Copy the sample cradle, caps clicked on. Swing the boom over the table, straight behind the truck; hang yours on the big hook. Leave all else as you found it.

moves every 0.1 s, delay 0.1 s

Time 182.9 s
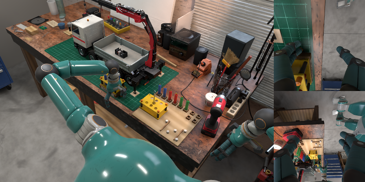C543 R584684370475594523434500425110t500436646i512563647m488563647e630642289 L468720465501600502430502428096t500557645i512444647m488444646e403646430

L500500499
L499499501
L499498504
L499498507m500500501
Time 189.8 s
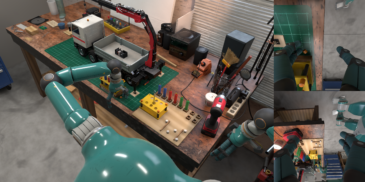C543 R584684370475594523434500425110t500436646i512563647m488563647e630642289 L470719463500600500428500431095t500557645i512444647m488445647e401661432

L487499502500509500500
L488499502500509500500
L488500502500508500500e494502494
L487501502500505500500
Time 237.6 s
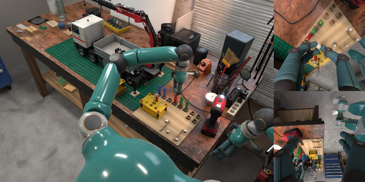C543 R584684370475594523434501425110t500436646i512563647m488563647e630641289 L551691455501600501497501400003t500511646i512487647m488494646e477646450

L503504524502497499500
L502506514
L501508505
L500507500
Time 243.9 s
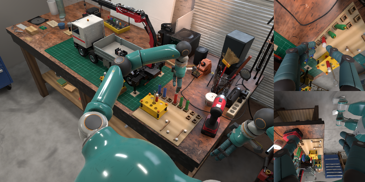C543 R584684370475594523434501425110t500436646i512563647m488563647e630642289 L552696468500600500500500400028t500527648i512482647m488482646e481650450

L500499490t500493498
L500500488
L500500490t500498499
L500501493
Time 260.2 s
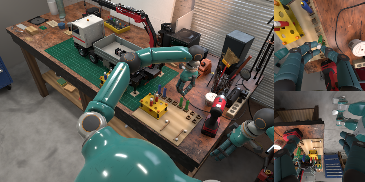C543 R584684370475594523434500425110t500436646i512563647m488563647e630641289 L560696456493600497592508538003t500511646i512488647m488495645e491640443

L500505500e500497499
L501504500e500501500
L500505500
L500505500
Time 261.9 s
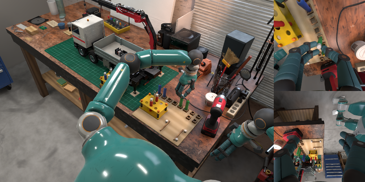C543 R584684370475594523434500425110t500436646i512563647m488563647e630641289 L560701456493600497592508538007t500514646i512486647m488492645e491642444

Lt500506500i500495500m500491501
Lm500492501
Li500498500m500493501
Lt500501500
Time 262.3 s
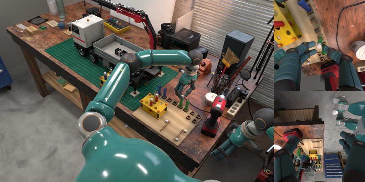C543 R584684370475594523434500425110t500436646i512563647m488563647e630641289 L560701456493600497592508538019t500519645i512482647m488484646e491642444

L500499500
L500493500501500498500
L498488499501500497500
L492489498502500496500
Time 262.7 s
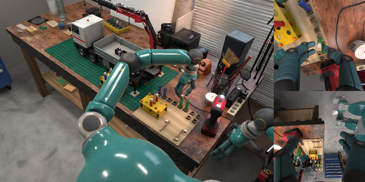C543 R584684370475594523434500425110t500436646i512563647m488563647e630641289 L560698456495600498592505538020t500519645i512481647m488482646e489640444

L487494498502500495500
L486499498
L489503498
L495506499
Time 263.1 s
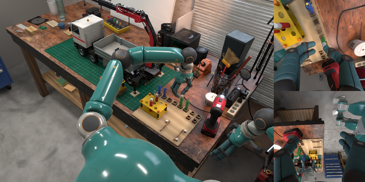C543 R584684370475594523434500425110t500436646i512563647m488563647e630641289 L554697455500600501593500538020t500519645i512481647m488482646e481638447

L499507500
L500507500
L499508500
L499509501
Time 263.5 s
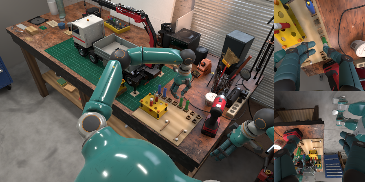C543 R584684370475594523434501425110t500436646i512563647m488563647e630641289 L554698455500600501593499538018t500517644i512481647m488482646e480639447

L499511501t500503502
L499512500499500501500
L499512500t500506503
Lt500507504
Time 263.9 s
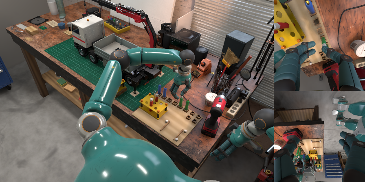C543 R584684370475594523434501425110t500436646i512563647m488563647e630641289 L555699455502600501593498538016t500515643i512481647m488482646e480640447

Lt500508504
Lt500509504
Lt500510505
L498510501t500511505
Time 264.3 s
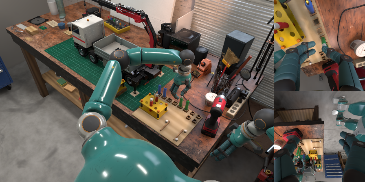C543 R584684370475594523434501425110t500436646i512563647m488563647e630641289 L555699455502600501593498538017t500516644i512481647m488482646e480640447

L498504501t500511505
L498497500t500510504
L499494500
L501493500t500503500
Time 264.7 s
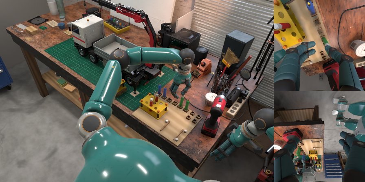C543 R584684370475594523434500425110t500436646i512563647m488563647e630642289 L554697455500600500593500538027t500526649i512481647m488482646e480639447

L505494501t500495498
L508498503t500493497
L510500504
L510501504
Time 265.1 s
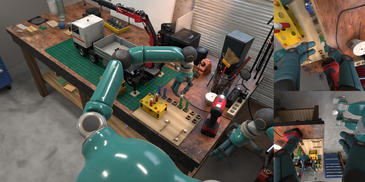C543 R584684370475594523434501425110t500436646i512563647m488563647e630641289 L557696456500600500593500538022t500521646i512481647m488482646e484639446

L508500503
L505500502
L503500502t500499500
hold
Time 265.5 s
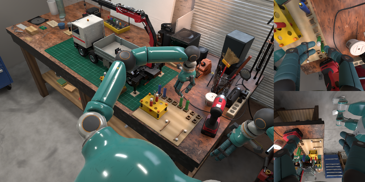C543 R584684370475594523434501425110t500436646i512563647m488563647e630641289 L559696457500600500593500538021t500520646i512481647m488482646e486639445

hold
hold
hold
L501508500
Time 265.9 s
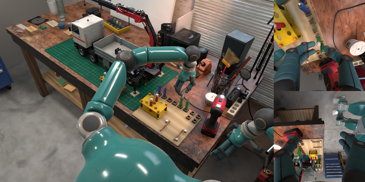C543 R584684370475594523434500425110t500436646i512563647m488563647e630641289 L560696457500600500593500538020t500519646i512481647m488482646e486639445

L502516500
L501521500
L500520500
L500517500
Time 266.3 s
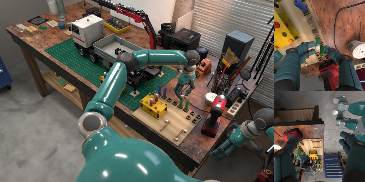C543 R584684370475594523434500425110t500436646i512563647m488563647e630641289 L560704457500600500593500538020t500519646i512481647m488482646e487643446

L500511500
L500505500
hold
hold
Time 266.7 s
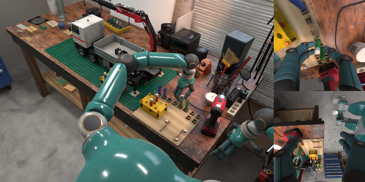C543 R584684370475594523434500425110t500436646i512563647m488563647e630641289 L560707457500600500593500538020t500519646i512481647m488482646e487644446

Lt500494500i500506500m500504501
hold
Lt500494500i500506500m500505500
Lt500494500i500506500m500506500
Lt500494500i500506500m500506500
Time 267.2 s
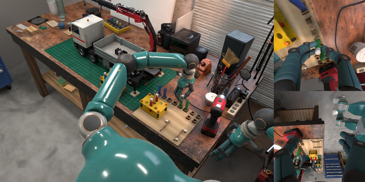C543 R584684370475594523434500425110t500436646i512563647m488563647e630641289 L560706457500600500593500538010t500513646i512487647m488486647e487644446

Lt500499499i500502499m500501499
Lt500496498i500504498m500503498
Lt500495497m500503498
L500496500t500494497i500505498
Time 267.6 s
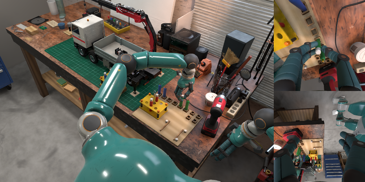C543 R584684370475594523434500425110t500436646i512563647m488563647e630641289 L560706457500600500593500538007t500512646i512489647m488488647e487644446

L500487500t500494498m500504499
L500474500t500495498
L499462501
L494458506
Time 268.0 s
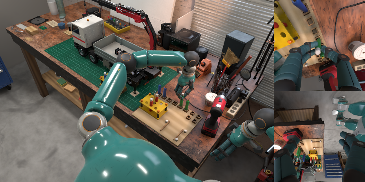C543 R584684370475594523434500425110t500436646i512563647m488563647e630641289 L560699457500600500593500538006t500511645i512489647m488488647e486640445

L484461515
L472473523e478487503
L461488526i500502499e466491507
L453498520
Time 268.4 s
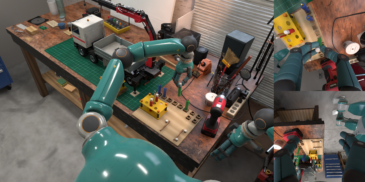C543 R584684370475594523434500425110t500436646i512563647m488563647e630641289 L551685464500600500593500538003t500510645i512491646m488489647e477634446

L448500510
L449501498
L454501487
L463506484
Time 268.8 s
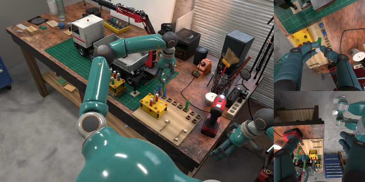C543 R584684370475594523434500425110t500436646i512563647m488563647e630641289 L530685467500600501593500538003t500510645i512491646m488489647e455634448

L475512487
L487516493
L495514497
L499509499
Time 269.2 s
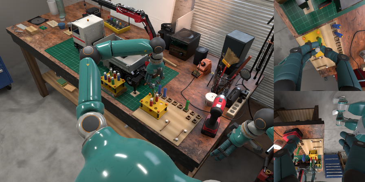C543 R584684370475594523434500425110t500436646i512563647m488563647e630641289 L520690462500600501593500538003t500510645i512491646m488489647e447636448

L500505500
L500504500
L500504500
hold
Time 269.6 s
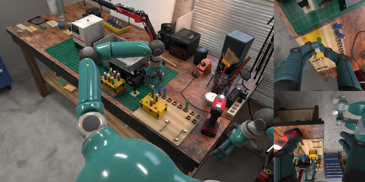C543 R584684370475594523434501425110t500436646i512563647m488563647e630641289 L520691462500600501593500538002t500509644i512491646m488489646e447637448

hold
L500502501499500501500
L501501501497500503500
L502500501496500506500m500504498
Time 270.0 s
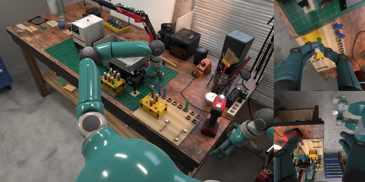C543 R584684370475594523434501425110t500436646i512563647m488563647e630641289 L520691462498600499593502538002t500509644i512492646m488489646e448637449

L501502501497500505500
L501505501
L500507500
L500499500
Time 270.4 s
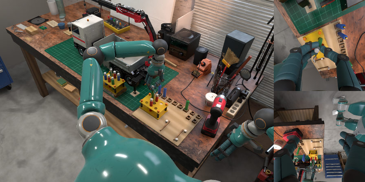C543 R584684370475594523434501425110t500436646i512563647m488563647e630641289 L520692462494600496592507538001t500509644i512491645m488490646e451637449

hold
Lm500502500
hold
hold
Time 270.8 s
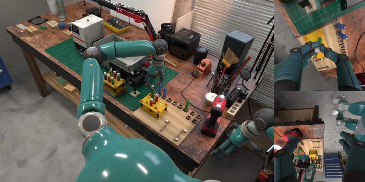C543 R584684370475594523434500425110t500436646i512563647m488563647e630641289 L520692462494600496592507538002t500509644i512491646m488489646e451637449

hold
L500498500
L500497500
L500497500
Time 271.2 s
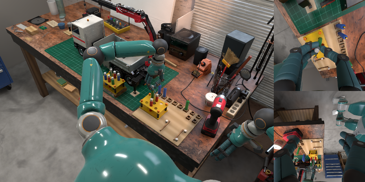C543 R584684370475594523434500425110t500436646i512563647m488563647e630641289 L520691462494600496592507538002t500509644i512491646m488489647e451637449

L500498500
hold
Lm500504499
hold
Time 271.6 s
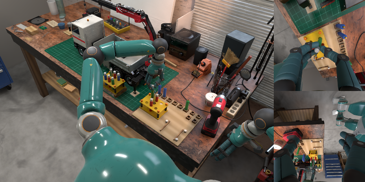C543 R584684370475594523434500425110t500436646i512563647m488563647e630641289 L520690462494600496592507538002t500509644i512491646m488489647e451637449

hold
hold
L500500500499500500500
L501501501496500502500
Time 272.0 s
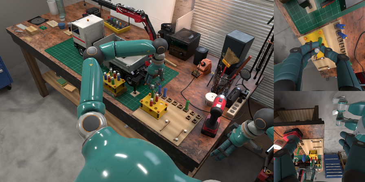C543 R584684370475594523434500425110t500436646i512563647m488563647e630641289 L520690462494600495592508538002t500509644i512491646m488489647e451637449

L501502501496500503500
L501504501
L500505500
L500506500
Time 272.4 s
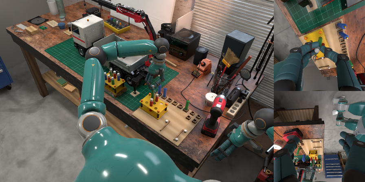C543 R584684370475594523434500425110t500436646i512563647m488563647e630641289 L521692462491599492592511537002t500509644i512491646m488489647e454638449

L500505500
hold
hold
hold
L500505500
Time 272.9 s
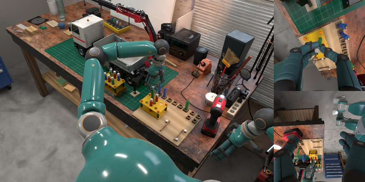C543 R584684370475594523434500425110t500436646i512563647m488563647e630641289 L521693462491599492592511537002t500509644i512491646m488489647e454638450

L500512500
L500517500
L500517500
L500514500
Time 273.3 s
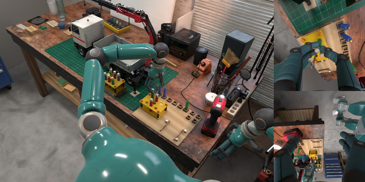C543 R584684370475594523434500425110t500436646i512563647m488563647e630641289 L521699462491599492592511537002t500509644i512491646m488489647e453641450

L500510500t500498499i500501500
L500505500t500499500i500501500m500501500
Lt500501500i500499500m500499500
Lt500502500i500497500m500498500
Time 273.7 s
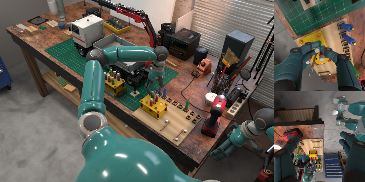C543 R584684370475594523434500425110t500436646i512563647m488563647e630641289 L521702462491599492592511537003t500510645i512491646m488489647e453642451

Lt500504500i500496500m500496500
Lt500504500i500495500m500496500
Lm500496500
Lt500502500i500496500m500497500
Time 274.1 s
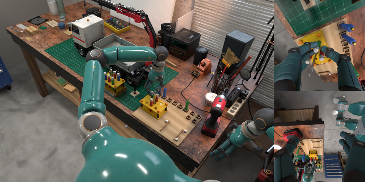C543 R584684370475594523434500425110t500436646i512563647m488563647e630641289 L521702462491599492592511537011t500514645i512487646m488485647e453642451

L500499500
L500491500
L500481500
L501469499500496500500
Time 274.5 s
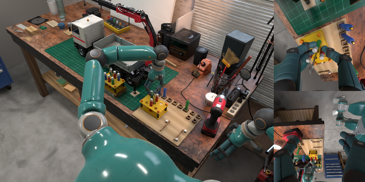C543 R584684370475594523434500425110t500436646i512563647m488563647e630641289 L521698462491599492592511537014t500515645i512485646m488483647e453640450

L505461496501491499500t500502500i500498500m500499499e503482494
L516463488501485499500i500497501
L527471479502479499500t500503500i500497501
L535484471502476499500t500502501
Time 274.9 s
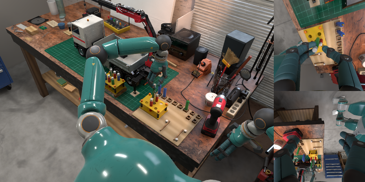C543 R584684370475594523434501425110t500436646i512563647m488563647e630641289 L527684457494600492582509556017t500517645i512483646m488482646e458633448

L538495466502475499500i500498501
L538500463502475499500
L537500461503475499500m500501500e530487490
L534500459503475500500
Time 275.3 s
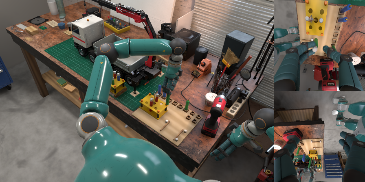C543 R584684370475594523434500425110t500436646i512563647m488563647e630641289 L544682442498600494557506582019t500518646i512481647m488482646e471629445

L531500457503475500500i500501500m500501501
L528501455502475500500m500501501
L526504455502475499500
L520517461503475500500m500501500
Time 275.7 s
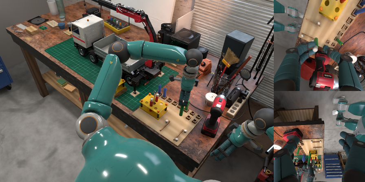C543 R584684370475594523434500425110t500436646i512563647m488563647e630641289 L557683423500600497523503597019t500518646i512482647m488483647e484624439

L514532471503476500500m500501500
L508544484501484500500
L503549495i500501500e510516504
L500547500500499500500
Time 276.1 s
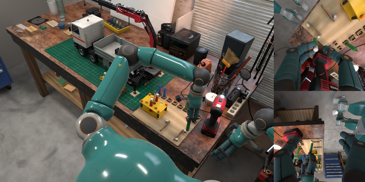C543 R584684370475594523434500425110t500436646i512563647m488563647e630641289 L561700415499600500500500600018t500518646i512482647m488483647e492628437

L500539500i500501500
L500530500
L500523500
L500514501m500499500
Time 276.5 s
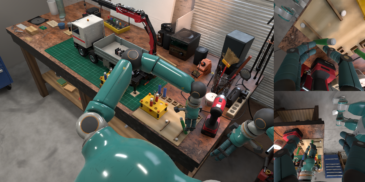C543 R584684370475594523434501425110t500436646i512563647m488563647e630641289 L561714415499600500500500600018t500518646i512483647m488484647e494634439

L500508501
hold
hold
hold
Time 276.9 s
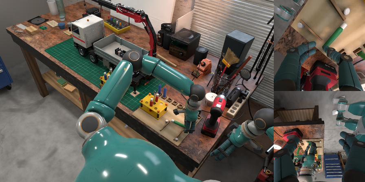C543 R584684370475594523434501425110t500436646i512563647m488563647e630641289 L561716415500600500500500600018t500518646i512483647m488483647e495635439

L500500500
hold
hold
hold
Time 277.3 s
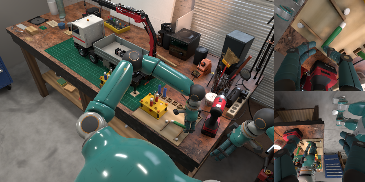C543 R584684370475594523434500425110t500436646i512563647m488563647e630641289 L561716415500600500500500600018t500518646i512483647m488483647e495635439

hold
hold
L498493502500498500500
L494486506500495500500
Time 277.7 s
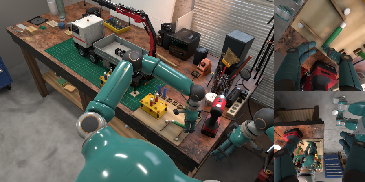C543 R584684370475594523434500425110t500436646i512563647m488563647e630641289 L561715415499600500499500600018t500518646i512483647m488483647e494634439

L485487517500489500500
L476494526500484500500
L473500529500482500500
L476502527500483500500
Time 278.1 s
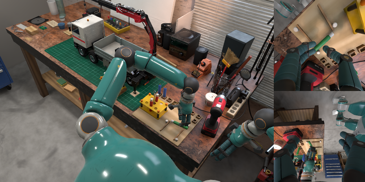C543 R584684370475594523434500425110t500436646i512563647m488563647e630641289 L552712424500600500478500598018t500518646i512483647m488483647e483632443

L483507520500487500500
L490510511500493500500
L496509505500497500500
L499506502
